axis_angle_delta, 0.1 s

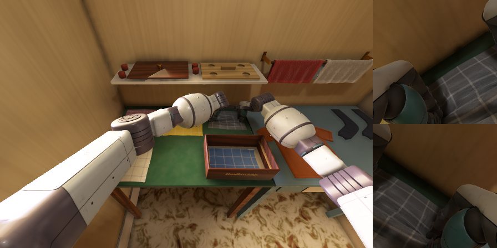R 882 -364 24, 0 0 -100, 100 0 0, 0, tips 21 45 154, 30 64 155, 6 64 154. L 888 -185 25, 1 0 -100, -100 0 -1, 0, tips 18 -51 153, 27 -60 154, 6 -63 153. Base. Head 0 46. Camera 186 0 682, 70 0 -72, 0 -100 0

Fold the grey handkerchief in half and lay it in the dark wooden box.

right position: 0.0 -0.1 -0.2; rotation: -0.63 0.70 -0.33 0.1; thumb: 0.3 3.1 -1.2; index: -0.1 -2.1 -0.9; middle: 0.1 -0.8 -0.4
left position: 0.1 0.1 -0.3; rotation: 0.96 0.16 0.22 0.2; thumb: 0.6 -2.5 -1.0; index: 0.1 1.7 -0.7; middle: 0.1 0.8 -0.4
base: 0.0 0.0 0.0
